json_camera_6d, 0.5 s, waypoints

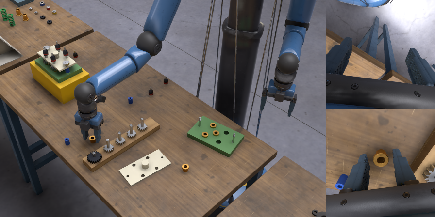R -275 110 1621, 0 73 68, 95 21 -23, 42. L 442 2 1637, 0 73 68, 95 22 -24, 94. Base. Camera 1215, 0 -73 -68
{"right": {"position": [-0.275, 0.110, 1.621], "rotation": [0.313, -0.646, 0.696, 0.950, 0.214, -0.228], "gripper": 0.042}, "left": {"position": [0.442, 0.002, 1.637], "rotation": [0.324, -0.646, 0.691, 0.946, 0.223, -0.236], "gripper": 0.094}, "base": [0.000, 0.000, 0.000]}

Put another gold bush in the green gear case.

{"right": {"position": [-0.274, 0.106, 1.618], "rotation": [0.313, -0.647, 0.695, 0.950, 0.212, -0.230], "gripper": 0.000}, "left": {"position": [0.442, 0.002, 1.637], "rotation": [0.324, -0.646, 0.691, 0.946, 0.223, -0.236], "gripper": 0.094}, "base": [0.000, 0.000, 0.000]}
